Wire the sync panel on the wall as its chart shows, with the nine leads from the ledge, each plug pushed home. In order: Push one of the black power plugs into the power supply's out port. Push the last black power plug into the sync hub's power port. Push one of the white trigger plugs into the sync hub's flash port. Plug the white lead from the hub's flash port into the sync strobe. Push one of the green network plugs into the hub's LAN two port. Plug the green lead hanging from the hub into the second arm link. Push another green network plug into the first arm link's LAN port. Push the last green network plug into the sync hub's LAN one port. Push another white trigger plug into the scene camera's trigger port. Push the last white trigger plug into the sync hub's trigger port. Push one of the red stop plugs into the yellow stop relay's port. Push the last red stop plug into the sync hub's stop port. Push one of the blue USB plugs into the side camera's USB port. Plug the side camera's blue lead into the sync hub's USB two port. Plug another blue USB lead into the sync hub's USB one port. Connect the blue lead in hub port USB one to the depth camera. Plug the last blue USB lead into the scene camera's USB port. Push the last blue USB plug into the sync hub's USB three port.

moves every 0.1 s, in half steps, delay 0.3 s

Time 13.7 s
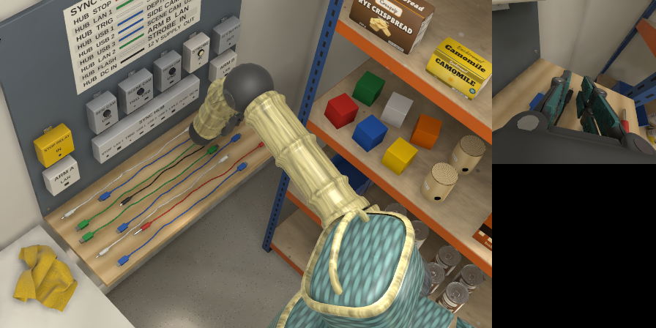C555 R537910584550547572582499443021e532776493

R502518501
R502516501
R500510500
hold
R501500498500500500500
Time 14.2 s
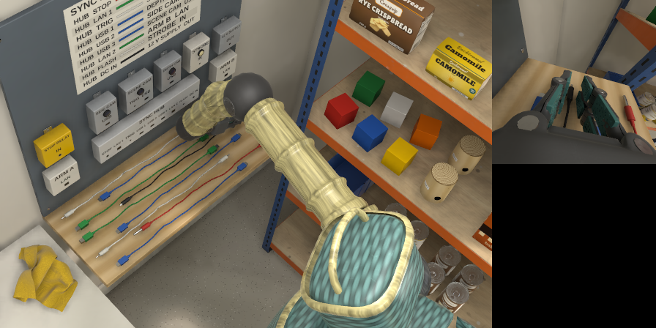C555 R536913585564545562570500429021e533785495

R501500498500500500479
hold
R500500500
hold
hold
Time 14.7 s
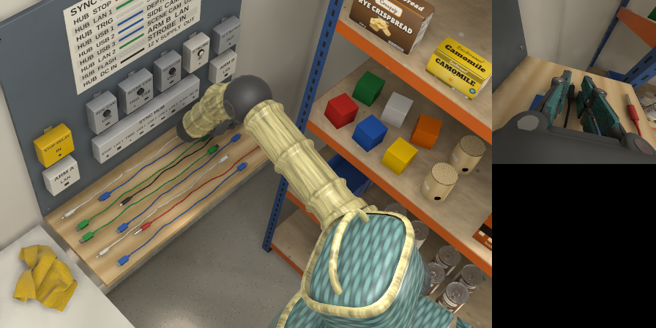C555 R537915585564545563570500429021e533787495

hold
R500492500
R502480501500498500500
R505458504504490501500
R509438505506482500500e492434486
R515424510510474502500e489420479
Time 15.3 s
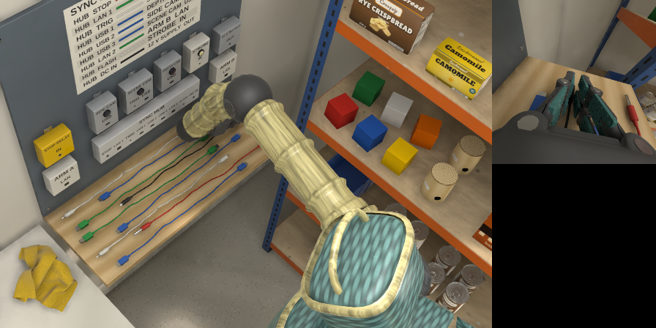C555 R537914585563545563570500429010e533786495

R522416515512470502500e490416475
R527412519514468503500
R529412520515466506500
R529412520515466506500
R527412519513466505500
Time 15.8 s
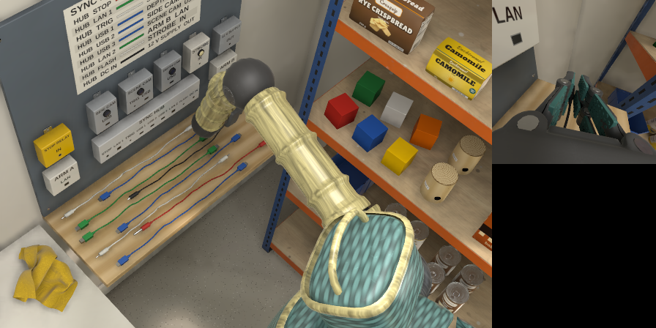C555 R541896588547540578584506446010e532769491

R527414519511464504500
R528416517510464506500
R524420516509464505500e586426516
R516422515505462504500e594428517
R510426513502460501500
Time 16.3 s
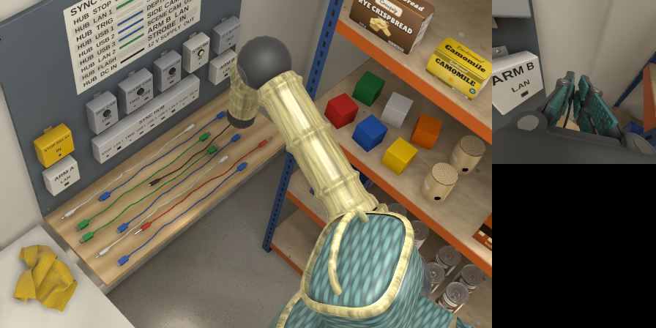C555 R548873593517532593596516477010e538748488

R505432508501460498500
R498440506498462495500
R490446505497462492500
R482454502495464490500
R475462497496464488500
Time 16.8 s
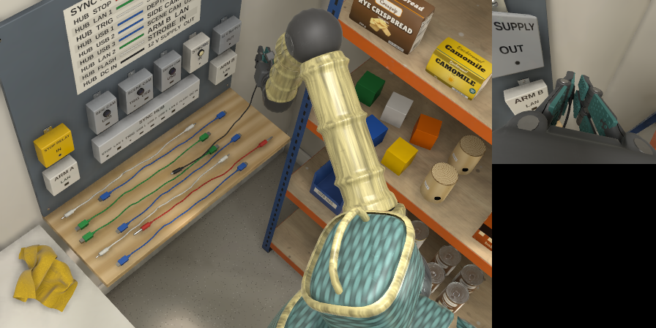C555 R551855596487530594598518508010e561729491

R470470495497464486500
R464478493498464484500
R460484493498464484500
R456488491498464484500
R456494491499466487500
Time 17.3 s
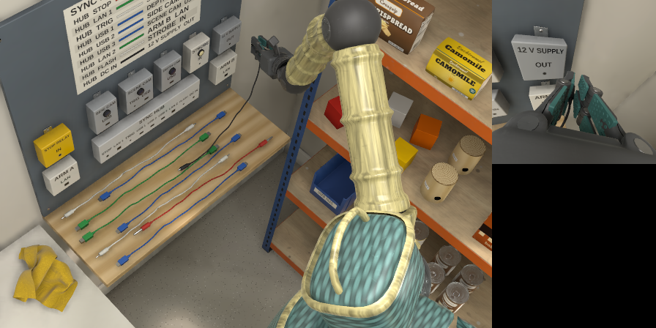C555 R547844596460536584591509539010e578718490

R461500491500468489500
R472502495501474492500
R483502500501484496500
R491500501501492498500
R494498500
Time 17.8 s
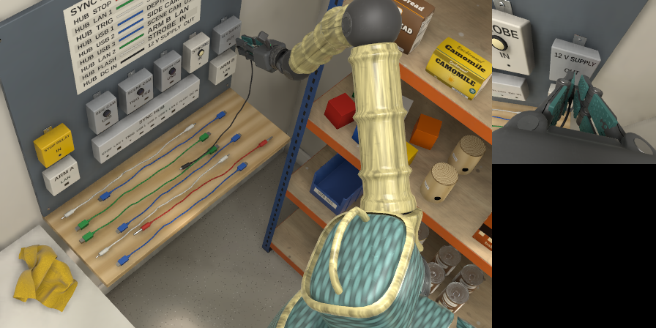C555 R535842593440545567574498567010e587716491

R496496499502498501500
hold
hold
hold
hold
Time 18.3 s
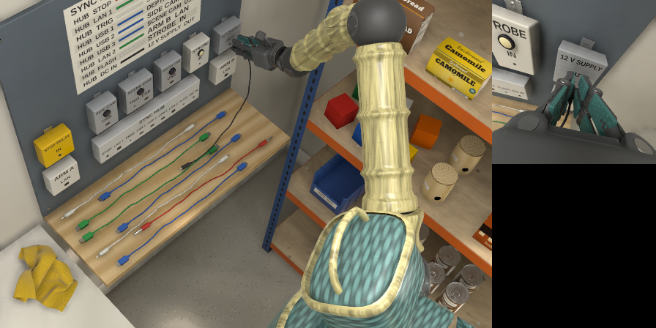C555 R534842593437545563570497572010e591717492

hold
R497506501
R495514507499500502500
R495510509
R495502509
R492498503
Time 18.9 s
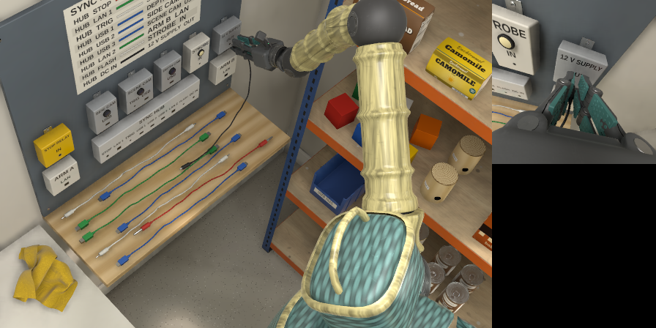C555 R534843593437545563570497572010e591718493

R490498503
R489498506
R488498508500500500500
hold
R490498505
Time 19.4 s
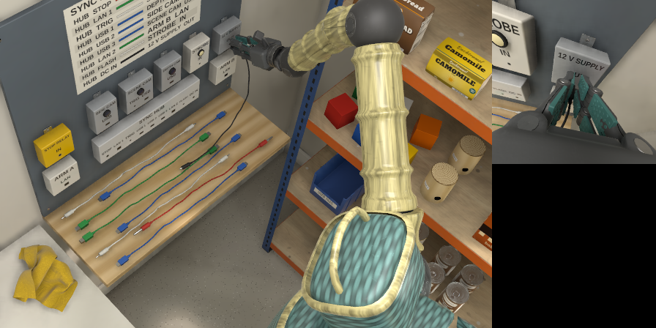C555 R532844596437545563570498572010e590720494

hold
hold
R486498508
R482498512503498503500
R479498515
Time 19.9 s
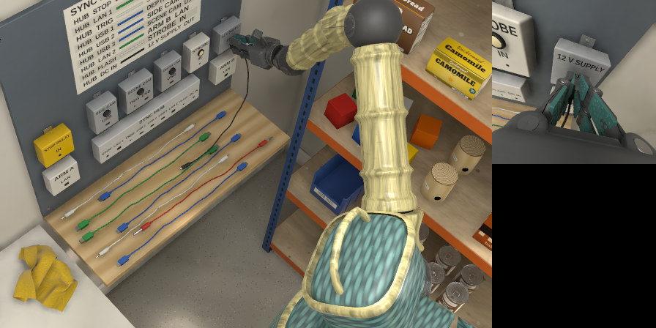C555 R532844596437545563570498571010e590720494

R476498517505500504500
R482500512511500511500
R485498511517498517500
R487500512516498515500
hold
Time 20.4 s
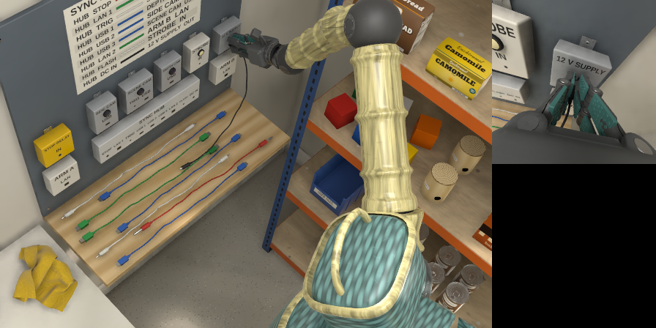C555 R531844597437545563570498571010e589721495

R482498512505500504500
R482498512
R487498512503500503500
R493500508501500503500
R497500501500500500514
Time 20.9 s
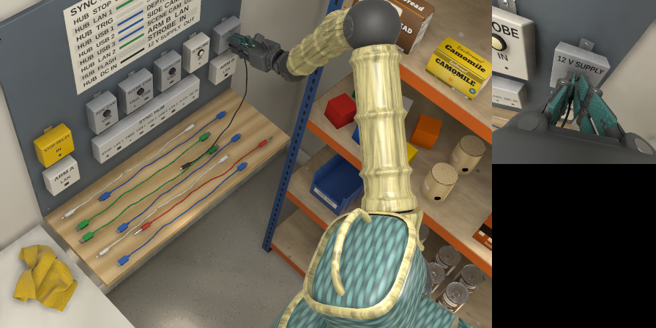C555 R531844597434536566570498572010e590724497

R498500499
hold
hold
R504496495
R508490490
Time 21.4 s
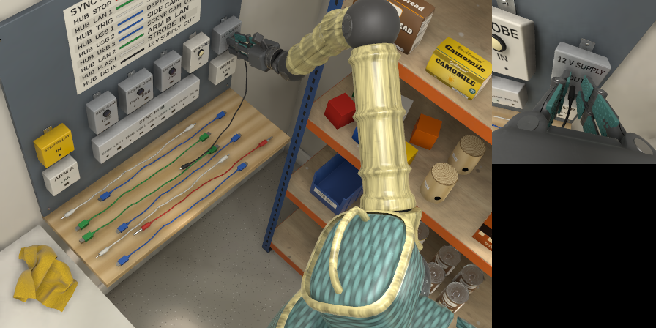C555 R530845597434537565570498572025e590723496

R513482484
R516478481
R516478481
R510486487
hold
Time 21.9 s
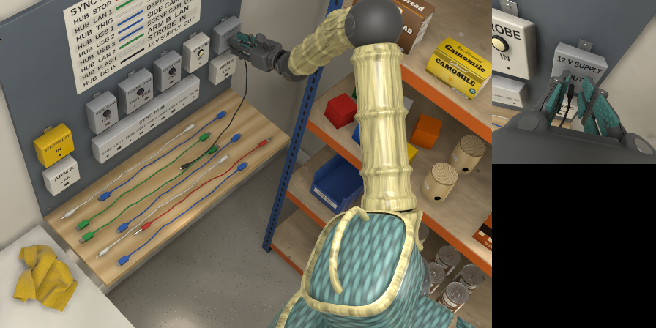C555 R532844596434536566570498571024e591721495

hold
hold
R504502484498496499500
R504504467496490499497
R503518443495482496500
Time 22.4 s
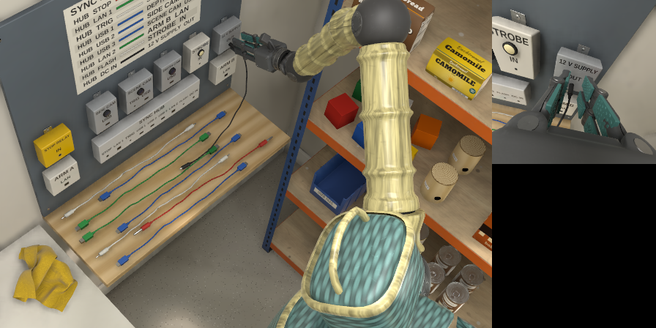C555 R535840593434536566570498571024e593718493

R499534426496474494500
R487550422496468494500
R477564422494464493500
R466576429494462493500
R461580435495462496500
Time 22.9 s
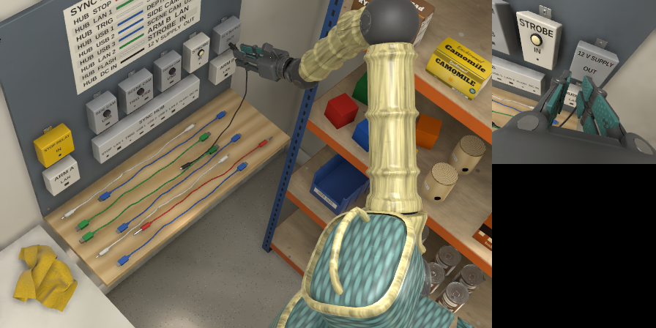C555 R535844582428540556561498580021e598717493

R459584441497462497500
R457584445498462495500
R455586444498462495500
R455584444498462495500
R455584444498462495500
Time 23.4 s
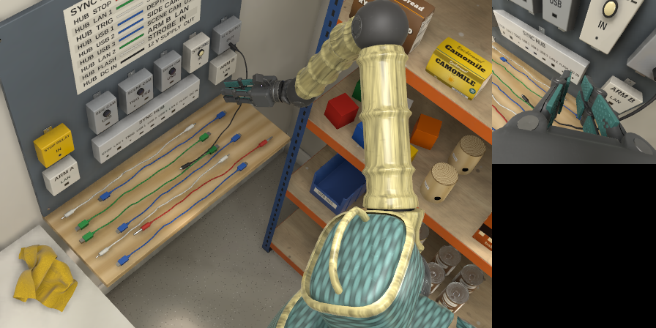C555 R528862565416545531534499594021e595729501

R457584445498464495500
R455584444500464494500
R455580446500464494500
R456570453500466494500
R460560461501472496500
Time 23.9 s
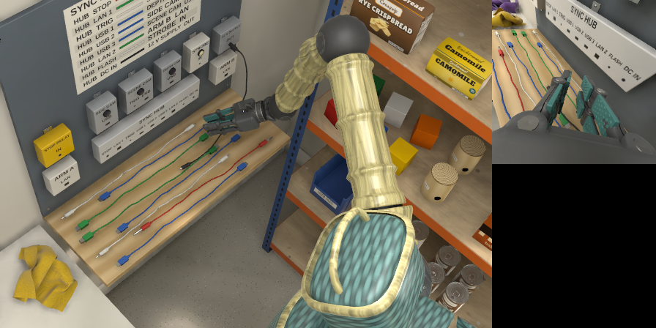C555 R515887549413550497497500600021e579748507

R470540473501482496500
R482524486501490498500
R490508494500494500500
hold
R498498499
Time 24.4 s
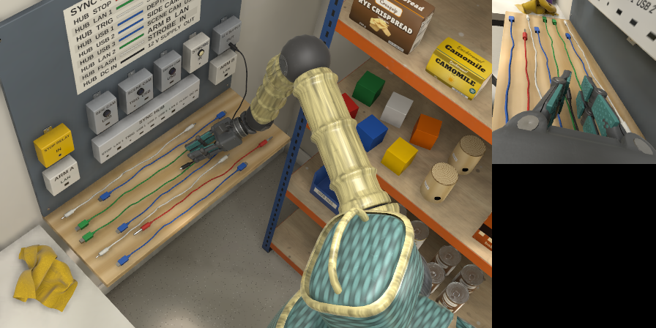C555 R504905538420554474470501595021e563764507

R500498500
hold
hold
R497510501498496506500
R495520502498492512500
R492530503497492514500
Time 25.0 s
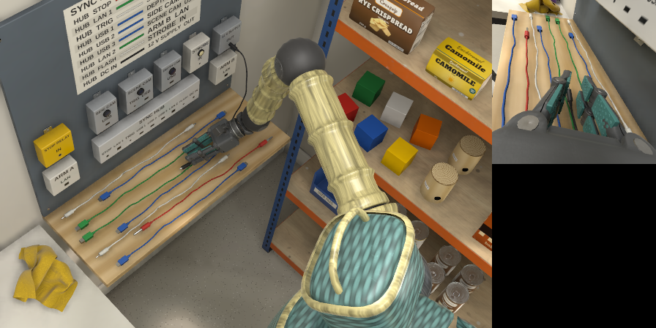C555 R503906537421554472467501594021e561765507

R493530502498494512500
R496524499497498507500
R499514497
hold
R499502497
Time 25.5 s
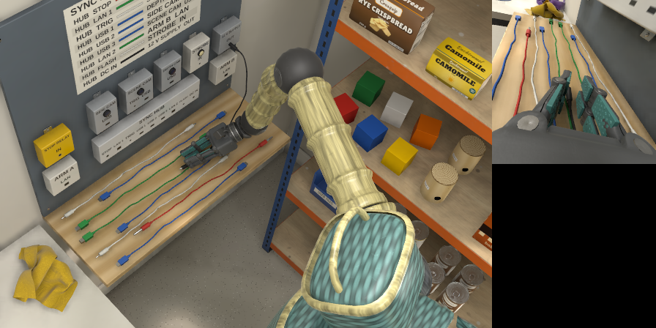C555 R501913538418546466462500592021e562776509

R498500499500500500479
hold
hold
hold
R501500498
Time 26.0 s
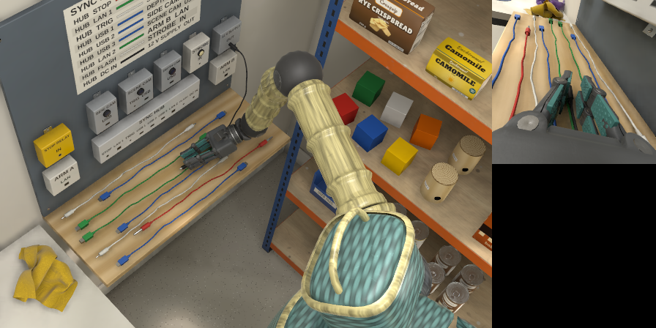C555 R501914538417545466462500593013e562779510

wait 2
R501492498
R500482500500502500500
R501472503500510500500e519466501
R503466508500520500500e531458503
R507462516500528500500e538448502
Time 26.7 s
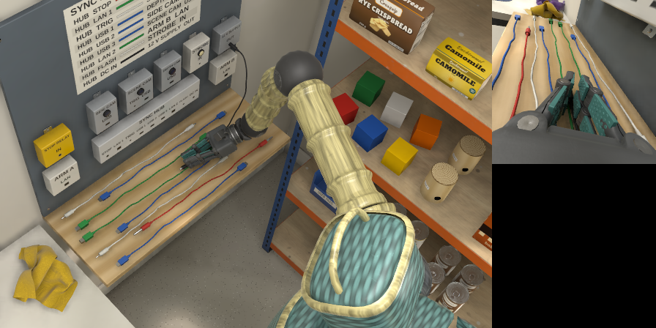C555 R501914538417545466462500593011e563778510

R508460523500534500500
R510458530500538500500
R510456534500538500500
R512456535502538501500
R511460532502540501500
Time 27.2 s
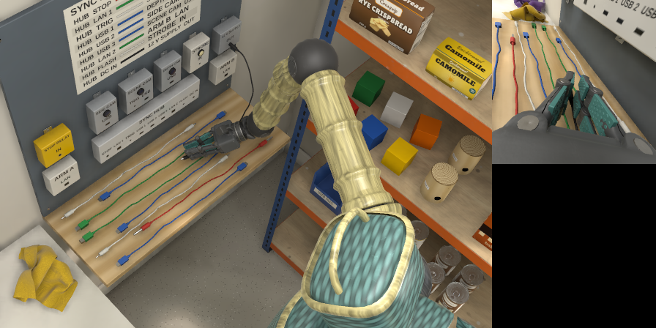C555 R502905541412545484482500598011e571767511

R511464532500540500500
R509464531500538500500
R510462534500538500500
R512462535500540500500
R512462535501540498500
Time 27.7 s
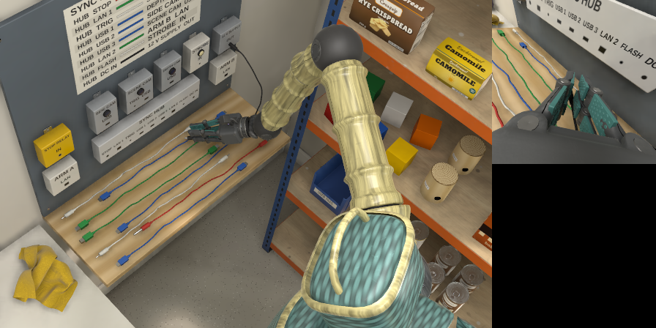C555 R505894551412545516518500598011e581755510

R510460536503538499500
R508462535502538501500
R505464532500540500500
R504470529500540500500
R499474523502536501500
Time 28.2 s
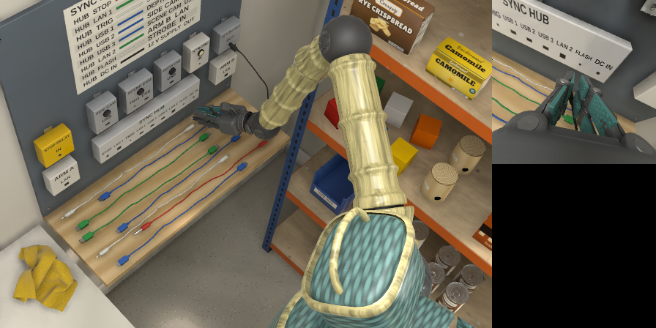C555 R509884560423545546551500586011e582745506

R499484514503526499500
R497490507503516499500
R499496504500508500500
R499498502500504500500
hold
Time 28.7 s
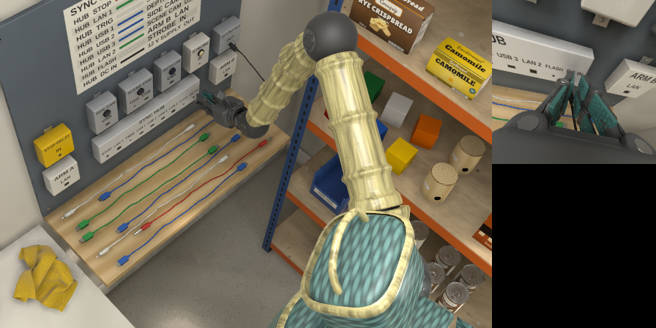C555 R510877567441544568576500565011e571738500

hold
hold
hold
R498504499502510501500
R494508500503518503500
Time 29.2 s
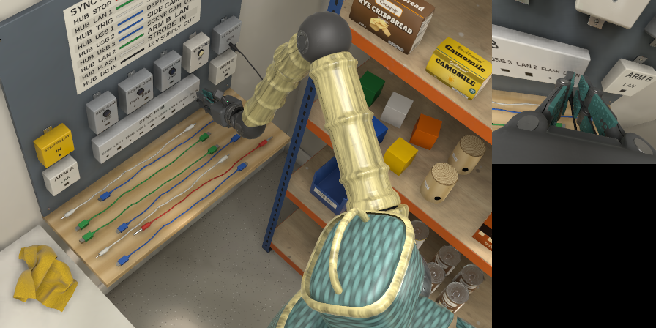C555 R510877568444544570578500562011e569737499

R492508499503522503500
R492506499504522501500
R493504502504514501500
R494500504
R493498506
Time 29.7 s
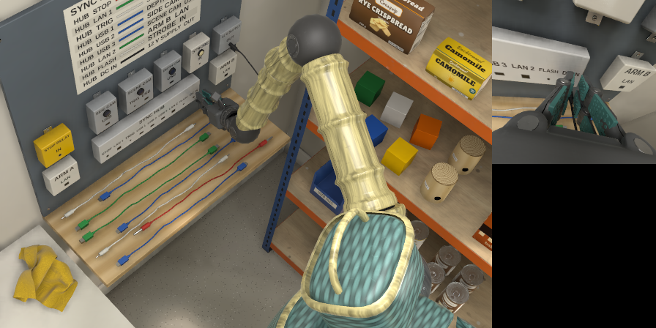C555 R509878568450543575583500556011e562739497

R493498508
R490498509
R488498508500500500500
hold
R491500507
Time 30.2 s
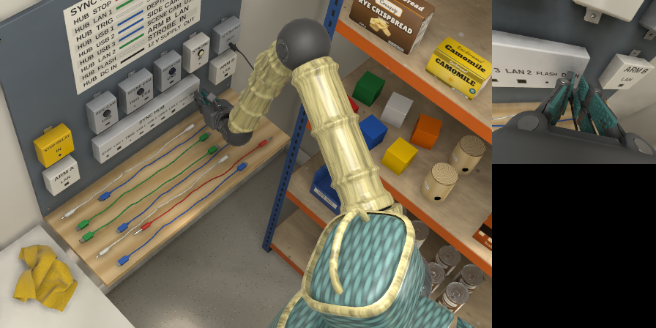C555 R507879570456541580587500548011e558741496

hold
R492500505
hold
R487500510
R484498513503498503500
R481498516
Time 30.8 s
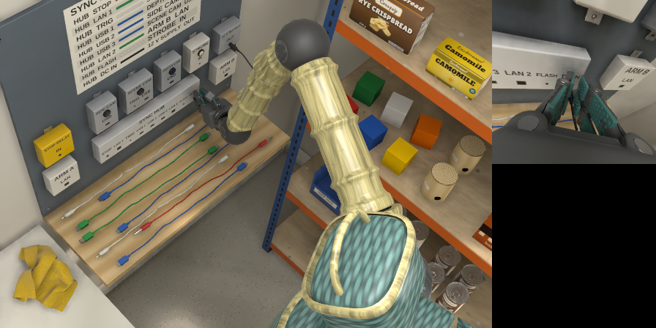C555 R507879570456542580588500548011e557741496

R478498519505500504500
R484500513511500511500
R489500513519498518500
R487500512515498517500
hold
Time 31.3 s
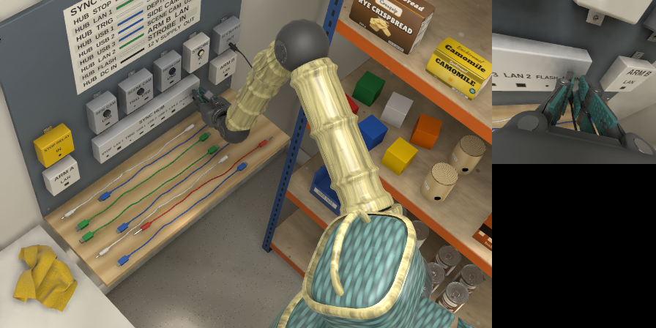C555 R506879571456542579588500548011e556741495

hold
hold
R493500508503500503500
R499500502501500503513
R500500500
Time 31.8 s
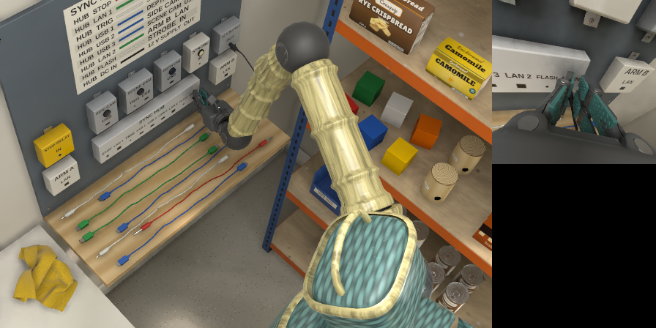C555 R506879570454534582587503548011e558745498

hold
hold
R501498496500500500500
R504492489
R511482478
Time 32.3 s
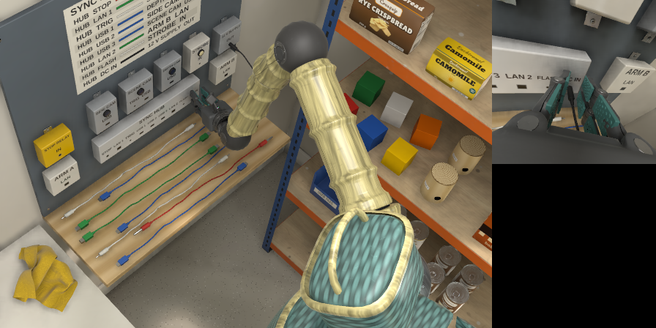C555 R506879571454533582588503548024e558745498

R525472463
R542468448
R559470437
R568474430
R571476429
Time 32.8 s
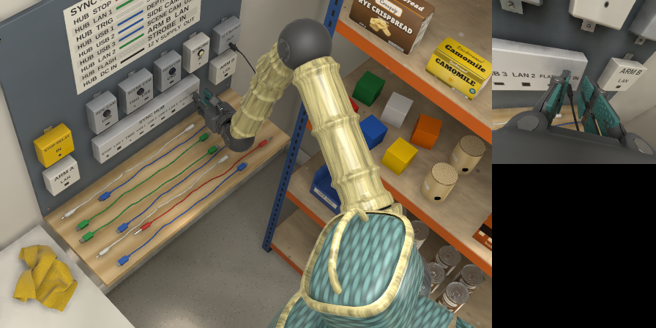C555 R508876567454533582588503548024e560740497

R570478431
R557482443
R541488460e527486502
R521494478
hold
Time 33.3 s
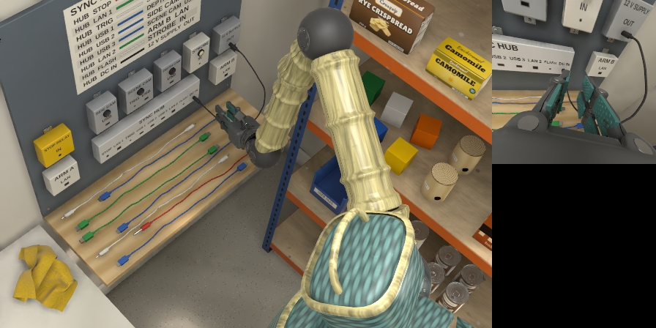C555 R527869548454534582588503548024e568730495

hold
hold
R490506503498504499500
R479514509496508499500
R461528517493516495500
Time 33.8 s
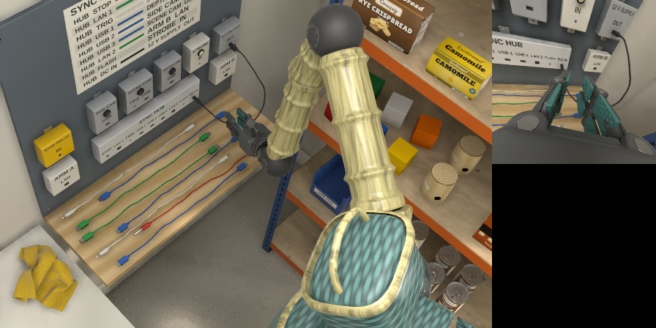C555 R532867543454533582588503548024e572728495

R444540521490524494497
R434548521486528492500
R431552523483530493500
R434556526483530495500
R437558529484532496500
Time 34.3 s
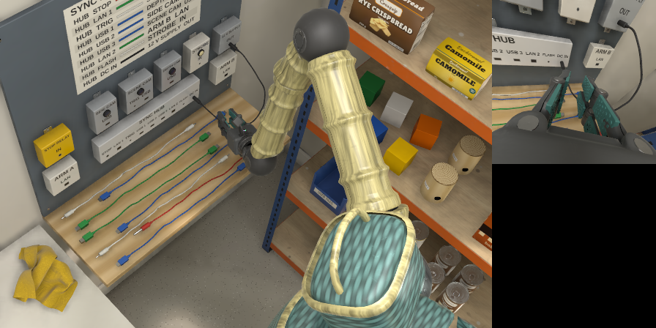C555 R525873546464538585593503538024e563732494

R441562535489532496500
R446564539493532497500
R455566545497532497500
R464564548503532499500
R472560545504530500500
